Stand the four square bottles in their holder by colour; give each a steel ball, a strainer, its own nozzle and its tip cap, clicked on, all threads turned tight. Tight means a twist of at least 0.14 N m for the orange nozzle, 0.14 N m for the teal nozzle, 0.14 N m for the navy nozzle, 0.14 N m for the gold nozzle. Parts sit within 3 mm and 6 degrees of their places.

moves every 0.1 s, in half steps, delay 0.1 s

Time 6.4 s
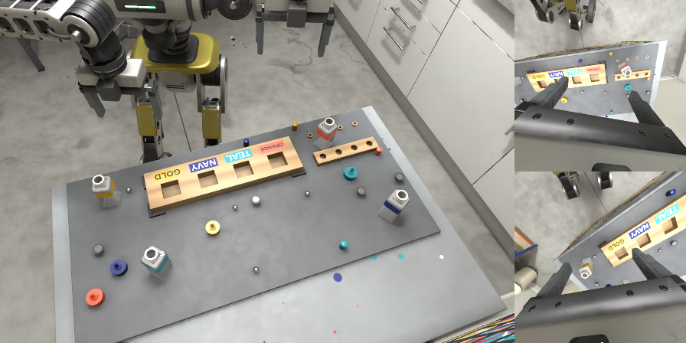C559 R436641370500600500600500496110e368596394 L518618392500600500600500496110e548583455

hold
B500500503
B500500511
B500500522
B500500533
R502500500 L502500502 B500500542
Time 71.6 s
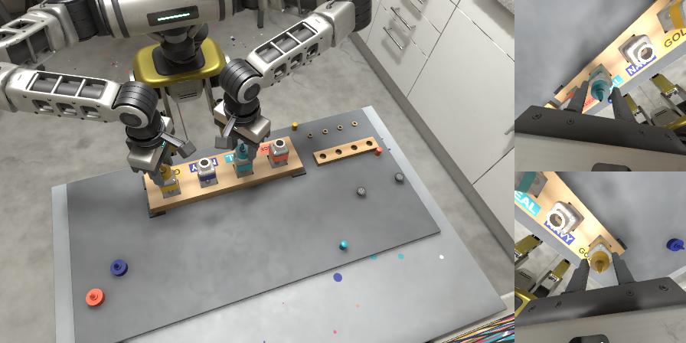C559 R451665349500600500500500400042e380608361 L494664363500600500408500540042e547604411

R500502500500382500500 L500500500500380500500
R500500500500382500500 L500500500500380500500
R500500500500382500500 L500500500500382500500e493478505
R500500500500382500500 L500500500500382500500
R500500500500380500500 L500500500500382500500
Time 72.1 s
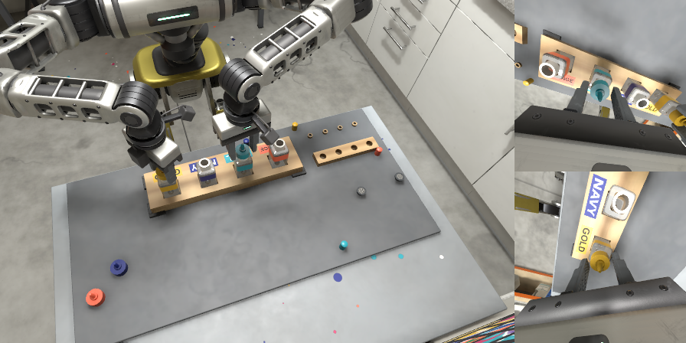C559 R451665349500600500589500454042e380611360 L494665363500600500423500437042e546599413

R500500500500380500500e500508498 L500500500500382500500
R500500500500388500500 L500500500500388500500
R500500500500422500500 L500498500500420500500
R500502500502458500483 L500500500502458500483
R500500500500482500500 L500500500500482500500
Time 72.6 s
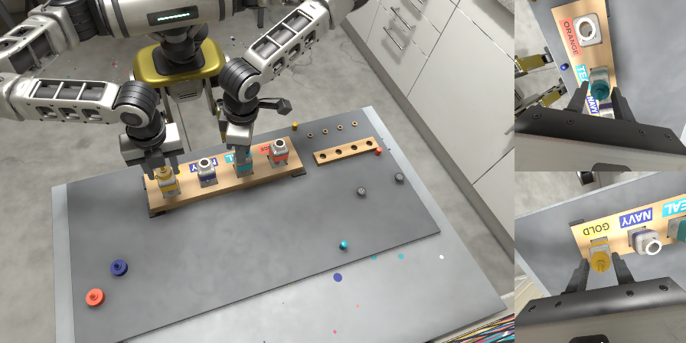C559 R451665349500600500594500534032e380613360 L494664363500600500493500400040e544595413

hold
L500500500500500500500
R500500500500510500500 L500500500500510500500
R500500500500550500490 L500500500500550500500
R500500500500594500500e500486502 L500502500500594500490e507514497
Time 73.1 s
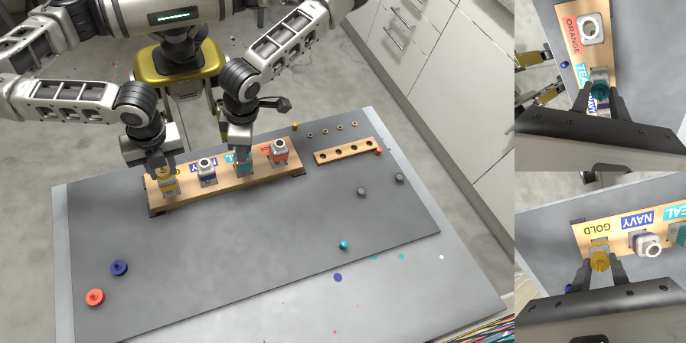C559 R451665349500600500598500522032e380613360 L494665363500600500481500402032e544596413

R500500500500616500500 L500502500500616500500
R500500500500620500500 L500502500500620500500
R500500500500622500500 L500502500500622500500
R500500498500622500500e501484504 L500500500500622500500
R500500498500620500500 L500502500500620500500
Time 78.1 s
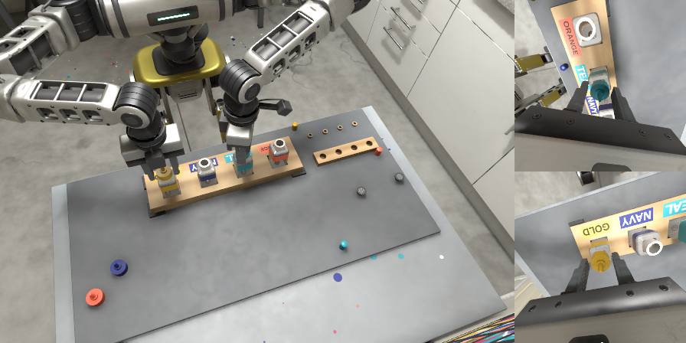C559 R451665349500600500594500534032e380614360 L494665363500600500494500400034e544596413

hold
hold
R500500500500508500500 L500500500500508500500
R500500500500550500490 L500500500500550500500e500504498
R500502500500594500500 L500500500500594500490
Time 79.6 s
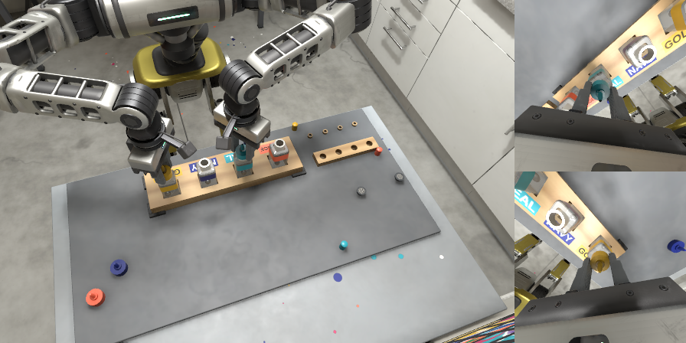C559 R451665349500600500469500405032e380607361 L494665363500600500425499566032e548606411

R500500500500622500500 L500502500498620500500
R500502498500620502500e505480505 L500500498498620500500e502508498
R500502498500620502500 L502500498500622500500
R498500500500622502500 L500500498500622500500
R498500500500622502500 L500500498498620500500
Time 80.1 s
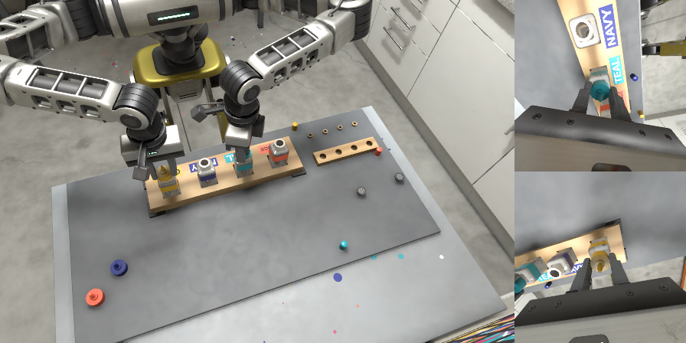C559 R451666349500600501400500498032e381602363 L494666363500600501538499592032e549611410

R500500500500620502500e507478508 L500500500498620500500
R500500500500620502500 L500500500500622500500
R498500500500620502500 L500500500500622500500e498504498
R498502500500622502500 L500500500500620500500
R500502500500614502500 L500500500500612500500
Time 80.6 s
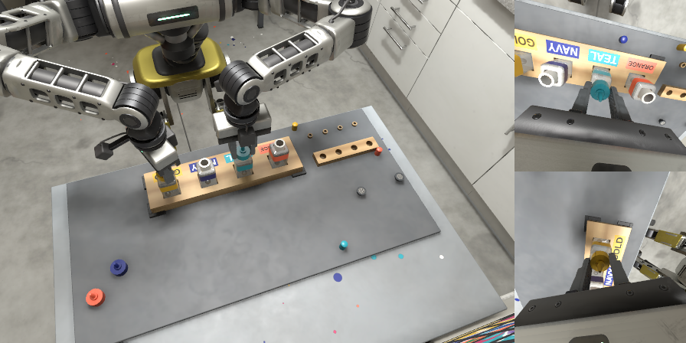C559 R451666349500600500454500589032e382597365 L494666363500600500600500507032e549613410

R500500500500572500500 L500500500500572500500
hold
L500500500500504500500
hold
hold
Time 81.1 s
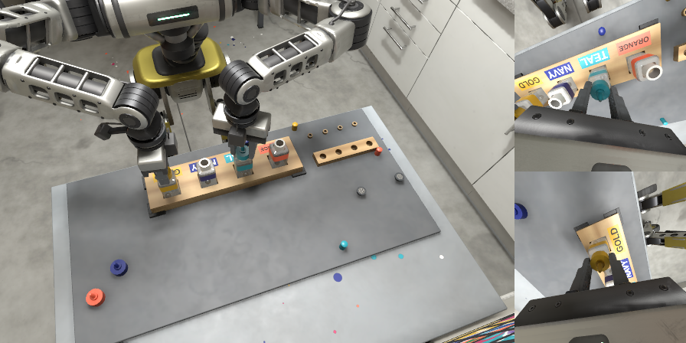C559 R451666349500600500484500599032e382596365 L494666363500600500597500475032e549614410

R500500500500452500510 L500500500500452500510
R500500500500402500500 L500500500500402500500
R500500500500384500500e497516493 L498500500500382500500
R500500500500382500500 L500500500500382500500
R500500500500380500500 L500500500500382500500e496482501
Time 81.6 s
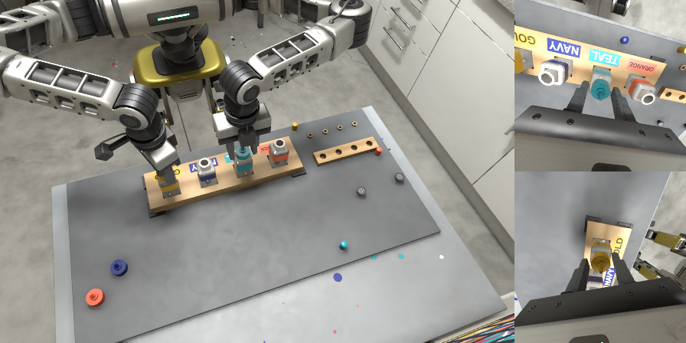C559 R451666349500600500419500559042e381599364 L494666363500600500586500551042e549613410

R498502500500382500500 L500500500500382500500
R500500500500382500500 L500500500500382500500
R500500500500382500500 L500500500500382500500
R500500500498382500500e497510497 L500500500500380500500
R500500500500382500500 L500500500500380500500
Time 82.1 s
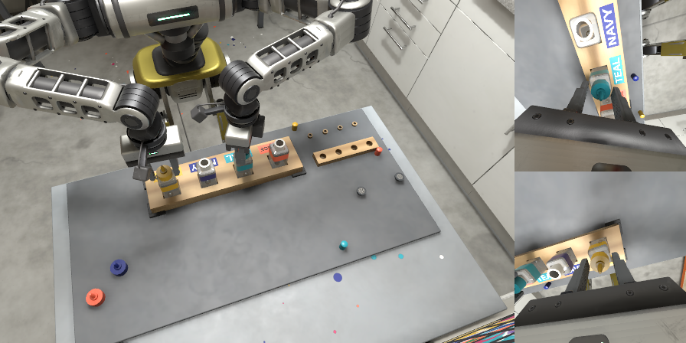C559 R451666349500600500406500465042e381604362 L494666363500600500505500600042e549610410

R500500500500380500500 L500500500500382500500e497482503
R500500500500380500500 L500500500500382500500
R500500500500382498500 L500500500500382500500
R500500500500382498500 L500500500500382500500
R500502500500382500500e500510498 L500500500500382500500e495480503
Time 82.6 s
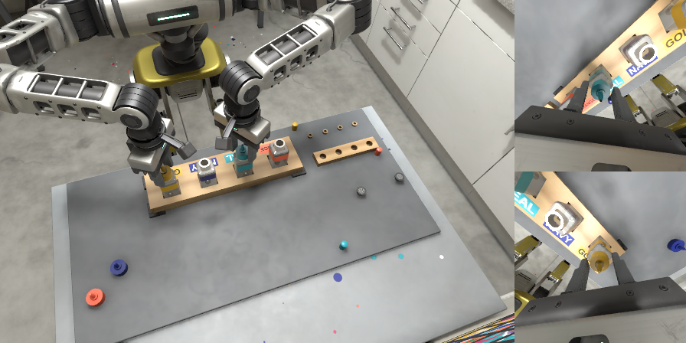C559 R451666349500600500489500401042e380608361 L494666363500600500413500550042e548606411

R500500500500382500500 L500500500500382500500
R500500500500380500500 L500500500500380500500
R500500500500380500500 L500500500500380500500
R500500500500382500500e500508498 L498500500500382500500e491476504
R500500500500382500500 L500500502500382500500
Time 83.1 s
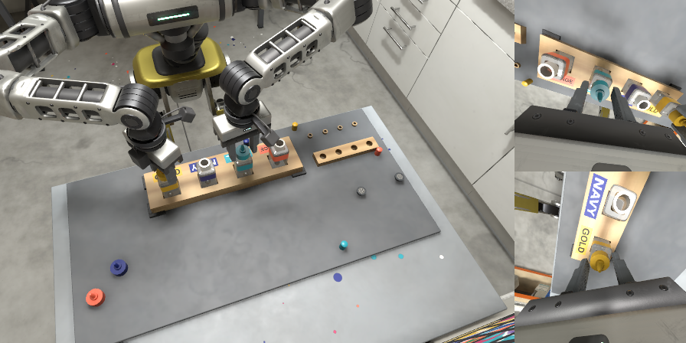C559 R451666349500600500589500455042e380612360 L494666363500600500423500437042e546600412

R500500500500382500500 L500498500500382500500
R500500500500388500500 L500500500500388500500
R500500500500420500500 L500500500500420500500
R500500500500458500483 L500500500500458500483
R500500500500484500500 L500500500500484500500
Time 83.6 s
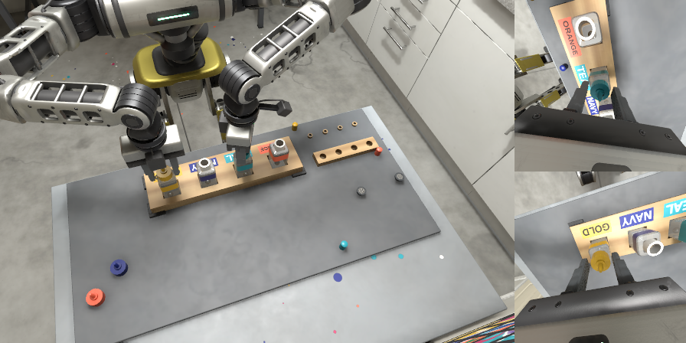C559 R451666349500600500594500534032e380614360 L494666363500600500493500400032e544596413

hold
hold
R500500500500508500500 L500500500500508500500
R500500500500548500490e502488502 L500500500500550500490
R500502500500594500500 L500500500502594500500
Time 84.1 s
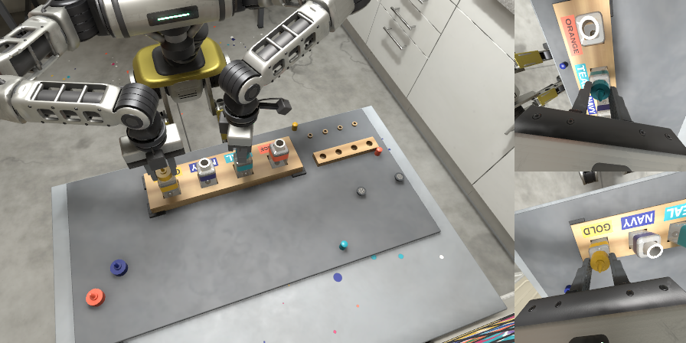C559 R451666349500600500595500530032e380614360 L494666363500600500489500401032e544596413

R500502500500616500500 L500500500500616500500
R500500500500620500500 L500502500500620500500e505516495
R500500500500622500500 L500502500500620500500
R500502500500622500500 L500500500500620500500
R500502500500620500500e499484504 L502500500500622500500
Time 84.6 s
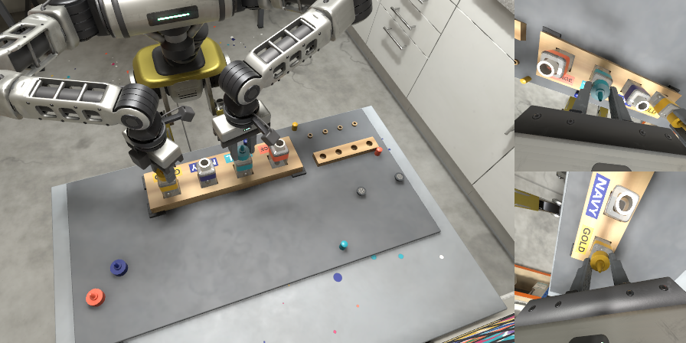C559 R451666349500600500572500430032e380611360 L494666363500600500408500462032e546601412

R500500500498620500500 L500502500500622500500
R500500500498622502500 L500502500500620498500
R500500498500622500500 L500500498498620498500
R500500498500620500500 L502500498500622500500e502512498
R500500498500620502500e503480505 L502500498500622500500
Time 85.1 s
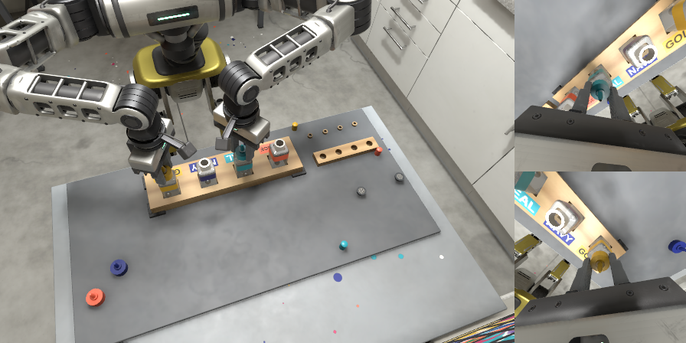C559 R451666349500600501459501409032e380607361 L494666363500600501433499575032e548607411

R500500498500622502500 L500500498498620500500
R500500498498622502500 L500502500498620500500
R498502500498620502500 L500502500498620500500
R498502500500620502500e503480507 L500500498500622500500
R498500498500622502500 L500500498500622500500
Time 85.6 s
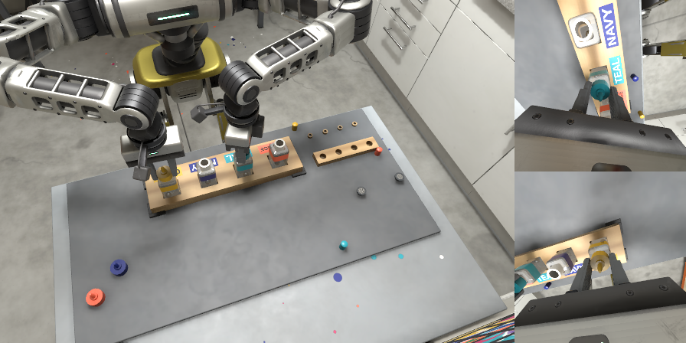C559 R451666349500600500401500486032e380604362 L494666364500600500527500596032e549610410

R500500500500622502500 L500500498500620500500e502506500
R498500500500622502500 L500500500500620500500
R498500500500622502500 L498500500498622500500
R500500500500622500490 L498500500500622502500
R500500500500614500490e506476509 L500500500500614502500
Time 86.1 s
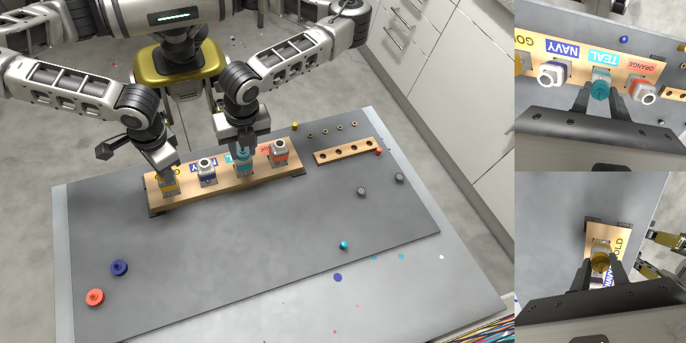C559 R451666349499600500453500588033e382598364 L494666363500600500600500508033e549614410

R502500500500574498490 L500500500500576500500
R502500498500530500500
hold
R500500498
hold
hold
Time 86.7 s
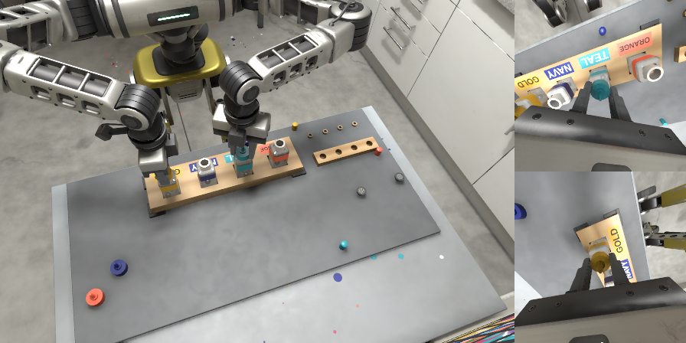C559 R451666349499600500484500599032e383596365 L494666363500600500597500476032e549615410

R500500498500502500514 L500500500500502500514
hold
hold
hold
R500490502 L500492500
R500472502 L500476500
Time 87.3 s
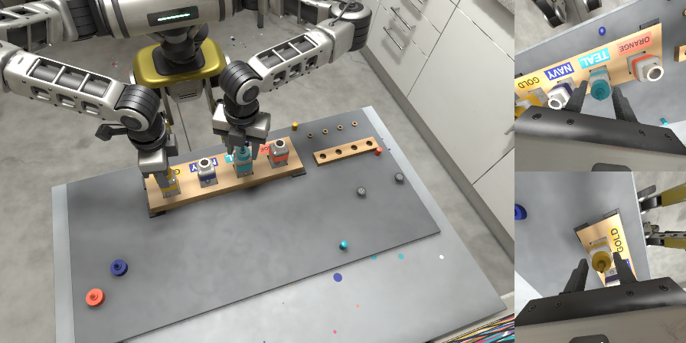C559 R451666349499600500484500599046e383596365 L494666363500600500597500475046e549615410

R509458506498498498500 L502452500500498500500
R525454516501496496500 L506432499500494500500
R550462533501492494500 L521430498500474500500e501462513
R575476551502488492500 L545446499500444500500e515466526
R591492560503486488486 L574468499500418500496
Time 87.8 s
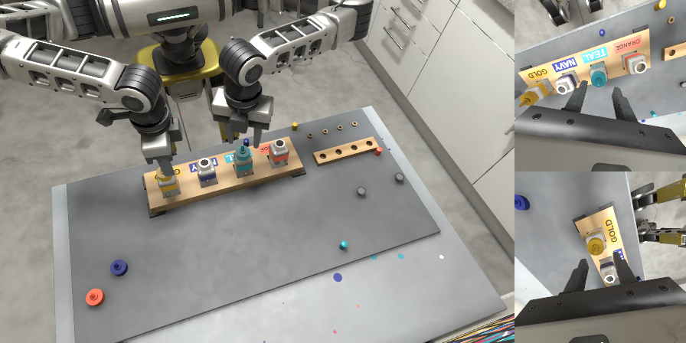C559 R456657353502600500481500598046e385592367 L496653363500600500599500483046e549609411

R599504564504486489500 L595488498500402500500
R597512564504486489500 L603504497500396500500
R594518565503486488500 L605518498500394500500
R595522563503486486500 L605524498500392500500e535508544
R595524563505486487500 L602528499500392500500
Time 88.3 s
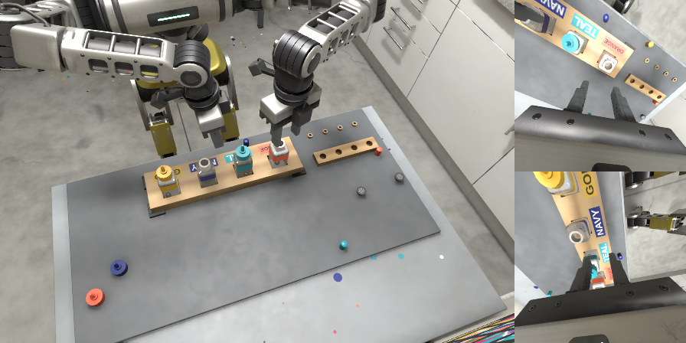C559 R484658371513599504467500595032e408593367 L523651363500600500568500573042e561608425

R593528563505486487500 L600530499500392500500
R591532562504486489500 L600536499500392500500
R591534562504484489500 L601538497500392500500
R589538562506484489500 L599538497500394500500
R585544559506486489500 L597538498500394498500e510510512
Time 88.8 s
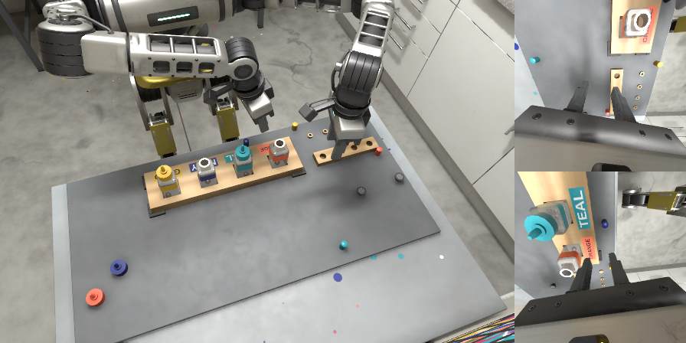C559 R509667388522597511454500589032e430601371 L550660362499600500474500597042e567613432

R580550554506486489500 L598540499500392498500e507508508
R565548542504488489500 L599540497500392500500
R539542527504492493500 L597544498500394500500
R518528512501496496500 L595544498500394498500
R505512503500498498500 L591542497498394498500
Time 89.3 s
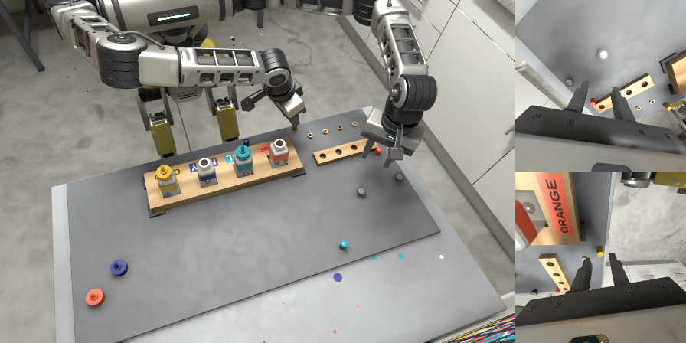C559 R526679400528594519445499584032e442612375 L577671361499600501405499531042e567617432

L576536498498410498500
R498500498 L551526499500434498500
L527514498500460500500
L511504498
hold
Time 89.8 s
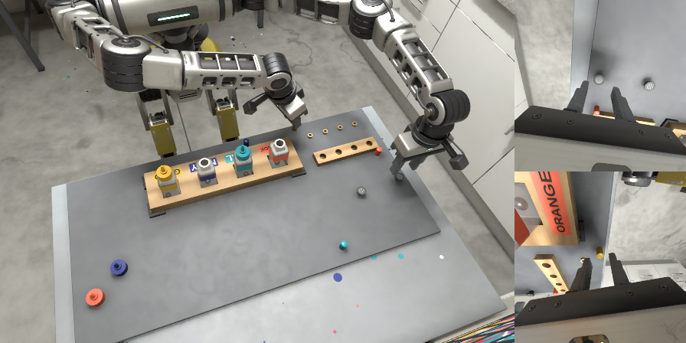C559 R526679400528594519445500583032e442612375 L592679361499600500405499468042e565621428

hold
hold
R503514503 L500512500
R507526506 L502526498
R511534506 L502536498
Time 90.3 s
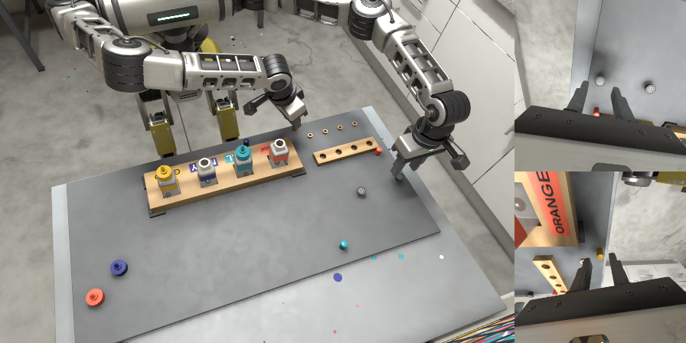C559 R527681400528594519445500583032e442613375 L592680361500600500405500469042e566621428

R511532504 L500534500
R507524504 L500524500
R503516503 L500514500
hold
R500502500500500498476 L500502500500500498478
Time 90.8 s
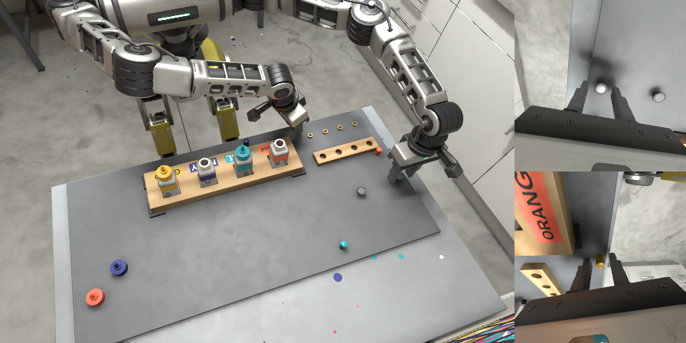C559 R529688401528594519445500583032e445617377 L592687361500600500405500469042e565624428

R500500500
L500500500
hold
R500498500 L500498500
R500486500 L498486500500500502496
R495470497500498500500 L494472501
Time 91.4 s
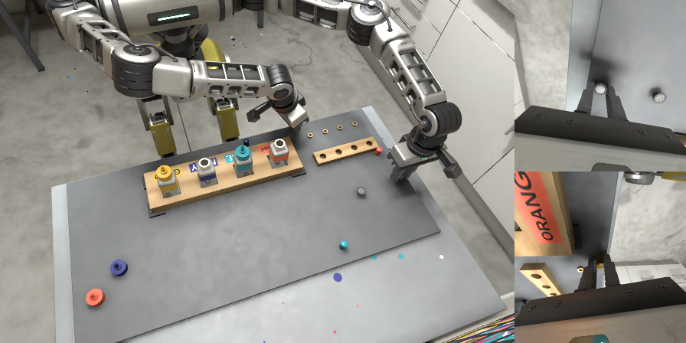C559 R529688401529594519445500583014e445617377 L592687361500600500405500469023e565624428

R473458482500488500500 L471460504500500500500
R448452466500478502500 L443452508
R428452452500468500500 L418452509e513468534
R417456447500460500500 L406456510e509468526
R412460444500456500500 L401460512
